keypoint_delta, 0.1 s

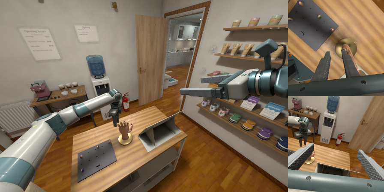R 211 171 366, -46 41 79, 83 -12 54, 128. L -221 580 541, -12 99 -1, 15 3 99, 32. Base. Camera 841, 0 52 86, 100 0 0

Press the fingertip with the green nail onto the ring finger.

R500500500501501500501500500 L463536466491495518456494530 B500500500
